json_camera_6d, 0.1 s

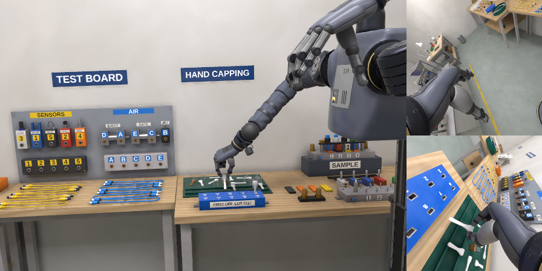R 85 163 1540, 1 85 52, -100 4 -4, 7, tips 16 29 125, 16 57 126, 7 45 63, -10 43 56, -22 42 50. L 213 -94 628, 4 99 17, 100 -4 2, 96, tips 15 12 123, 21 -106 124, 4 -106 125, -13 -107 122, -28 -104 102. Base. Camera 505, -4 -99 -17
{"right": {"position": [0.085, 0.163, 1.540], "rotation": [0.057, 0.518, -0.853, -0.998, 0.039, -0.043], "gripper": 0.007, "thumb": [0.016, 0.029, 0.125], "index": [0.016, 0.057, 0.126], "middle": [0.007, 0.045, 0.063], "ring": [-0.010, 0.043, 0.056], "little": [-0.022, 0.042, 0.050]}, "left": {"position": [0.213, -0.094, 0.628], "rotation": [-0.023, -0.165, 0.986, 0.999, -0.039, 0.017], "gripper": 0.096, "thumb": [0.015, 0.012, 0.123], "index": [0.021, -0.106, 0.124], "middle": [0.004, -0.106, 0.125], "ring": [-0.013, -0.107, 0.122], "little": [-0.028, -0.104, 0.102]}, "base": [0.000, 0.000, 0.000]}

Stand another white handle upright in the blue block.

{"right": {"position": [0.089, 0.155, 1.512], "rotation": [0.059, 0.653, -0.755, -0.998, 0.040, -0.043], "gripper": 0.000, "thumb": [0.018, 0.044, 0.121], "index": [0.018, 0.045, 0.122], "middle": [0.007, 0.045, 0.063], "ring": [-0.010, 0.043, 0.056], "little": [-0.021, 0.041, 0.051]}, "left": {"position": [0.213, -0.094, 0.628], "rotation": [-0.023, -0.165, 0.986, 0.999, -0.039, 0.017], "gripper": 0.096, "thumb": [0.015, 0.012, 0.123], "index": [0.021, -0.106, 0.124], "middle": [0.004, -0.106, 0.125], "ring": [-0.013, -0.107, 0.122], "little": [-0.028, -0.104, 0.102]}, "base": [0.000, 0.000, 0.000]}
